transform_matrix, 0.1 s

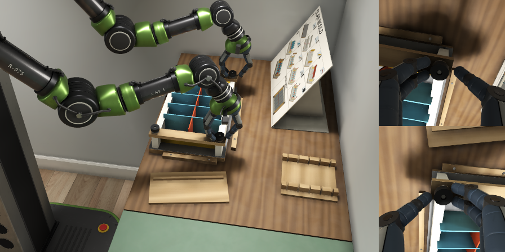R 650 46 958, -7 -1 -100, -98 -20 7, 28, tips 0 -24 146, 12 22 147, -12 22 146. L 654 396 957, -7 0 -100, 100 6 -7, 35, tips 0 27 146, 12 -25 147, -12 -26 147. Base. Camera 737 -955 1833, -14 75 -64, 98 18 0
right matrix: 0.203 -0.977 -0.069 0.650 -0.979 -0.203 -0.010 0.046 -0.005 0.069 -0.998 0.958; gripper: 0.028; thumb: 0.000 -0.024 0.146; index: 0.012 0.022 0.147; middle: -0.012 0.022 0.146
left matrix: -0.064 0.995 -0.070 0.654 0.998 0.064 -0.002 0.396 0.002 -0.070 -0.998 0.957; gripper: 0.035; thumb: 0.000 0.027 0.146; index: 0.012 -0.025 0.147; middle: -0.012 -0.026 0.147
base: 0.000 0.000 0.000

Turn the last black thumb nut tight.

right matrix: 0.203 -0.977 -0.068 0.650 -0.979 -0.203 -0.009 0.044 -0.006 0.069 -0.998 0.958; gripper: 0.020; thumb: 0.000 -0.019 0.146; index: 0.012 0.016 0.147; middle: -0.012 0.016 0.146
left matrix: -0.064 0.995 -0.071 0.654 0.998 0.064 -0.002 0.396 0.002 -0.071 -0.997 0.957; gripper: 0.040; thumb: 0.000 0.030 0.146; index: 0.012 -0.028 0.147; middle: -0.012 -0.028 0.147
